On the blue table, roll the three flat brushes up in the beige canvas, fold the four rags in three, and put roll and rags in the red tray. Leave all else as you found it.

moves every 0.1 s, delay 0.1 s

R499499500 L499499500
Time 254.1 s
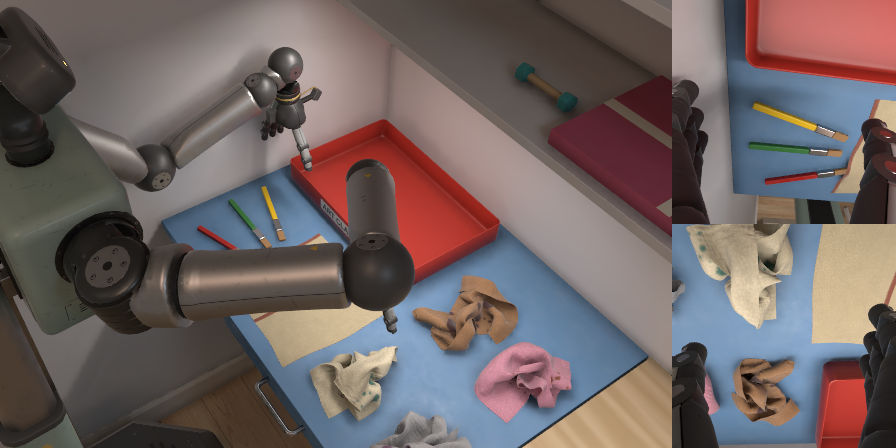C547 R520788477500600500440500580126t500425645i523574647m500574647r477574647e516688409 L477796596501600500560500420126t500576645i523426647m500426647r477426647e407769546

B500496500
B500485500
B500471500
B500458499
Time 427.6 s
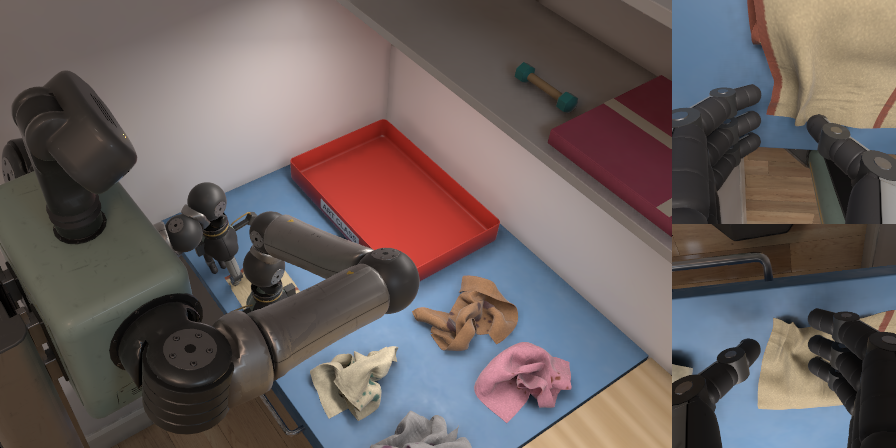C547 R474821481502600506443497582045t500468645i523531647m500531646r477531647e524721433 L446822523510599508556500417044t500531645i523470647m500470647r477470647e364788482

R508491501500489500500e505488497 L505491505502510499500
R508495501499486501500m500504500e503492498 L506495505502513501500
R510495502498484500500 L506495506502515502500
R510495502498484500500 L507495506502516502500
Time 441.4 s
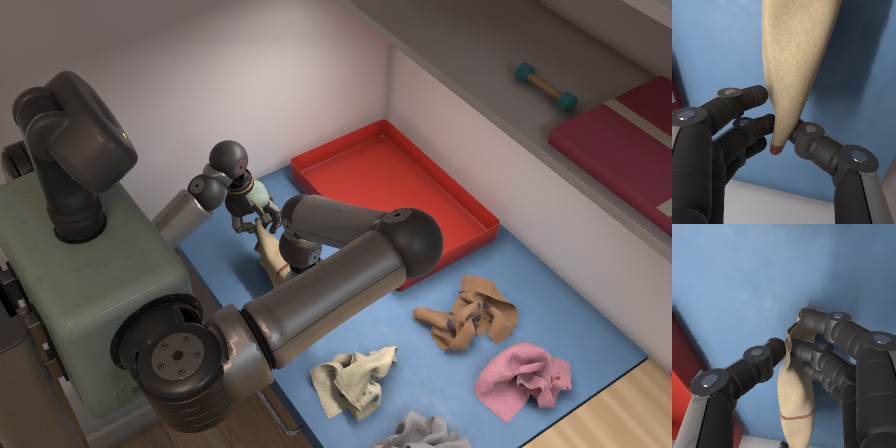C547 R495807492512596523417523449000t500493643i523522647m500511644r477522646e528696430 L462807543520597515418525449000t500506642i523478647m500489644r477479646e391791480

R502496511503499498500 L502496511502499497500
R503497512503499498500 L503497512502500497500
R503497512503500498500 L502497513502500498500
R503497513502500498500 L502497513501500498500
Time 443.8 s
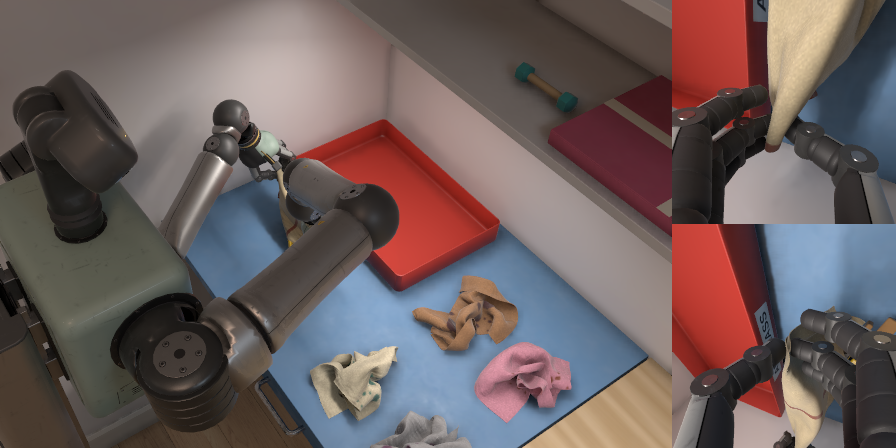C547 R505804533525587541423544454000t500493643i523522647m500511644r477522646e514701446 L471804584538589525426545451000t500506642i523478647m500488644r477479646e417785491

R505500514502500498500 L504499513502500498500
R505499513e494510505 L504499514502500498500
R505500514502500498500e495515504 L505500514e505496505
R505501514502500498500e493513505 L504500513501499498500e509493510
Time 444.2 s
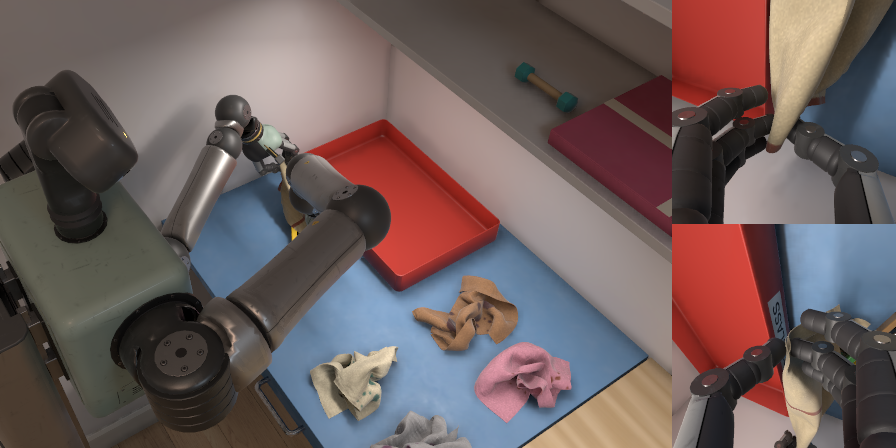C547 R508805540528586543424547455000t500493643i523522647m500511644r477522646e511705448 L473805591540588527427548451000t500506642i523478647m500488644r477479646e421782494

R504500513e491509506 L504500513e510493509
R504500510501500499500e493509505 L504500510501500499500e507494508
R503500507501500499500e496509503 L502500507501500499500e504497506
R501499502501500499500
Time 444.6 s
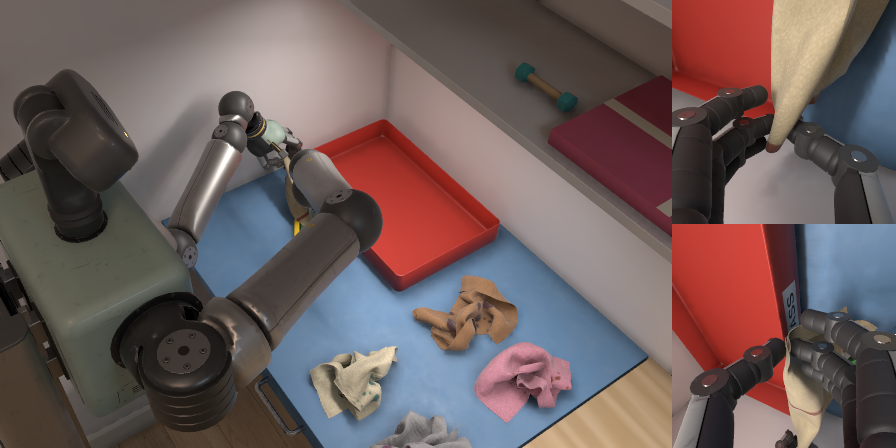C547 R509805545529585544425549455000t500493643i523522647m500511644r477522646e508709450 L474806596541586528428550451000t500506642i523478647m500488644r477479646e424780497

R500498499 L500498499
hold
hold
hold
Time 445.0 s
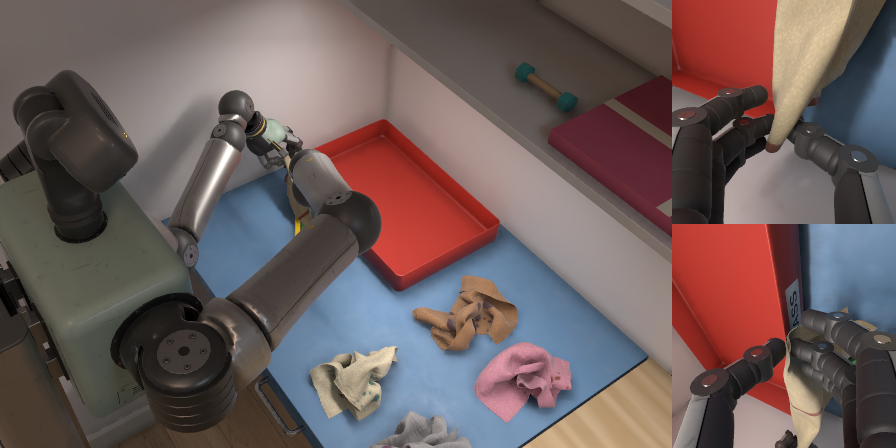C547 R509805546529585545425549455000t500493643i523522647m500511644r477522646e508709450 L474805596542586528429550452000t500506642i523478647m500488644r477479646e424780497

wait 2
L499498499
R500494498 L499494499
R500489498 L500488499
R499483498 L500482498
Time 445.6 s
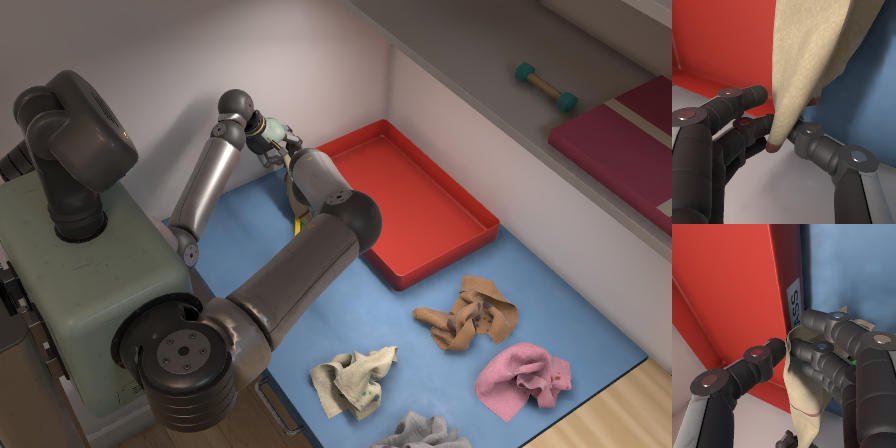C547 R509803546529584545425549455000t500493643i523522647m500511644r477522646e509707450 L474803596542586528429550451000t500506642i523478647m500488644r477479646e424780497

R498479498 L499478498
R498478497 L498478497
R498480497 L498480496
R498482496 L498482496
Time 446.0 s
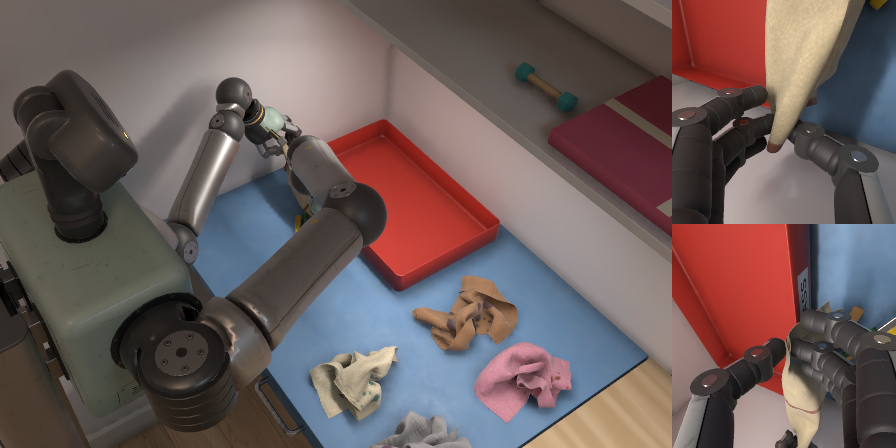C547 R509795545529584545425550455000t500493643i523522647m500511644r477522646e510702449 L474795596542586529429550451000t500506642i523478647m500488644r477479646e423780500

R498484496 L497483496
R497486495 L497486496
R497488495 L497488495
R495490493 L496490493
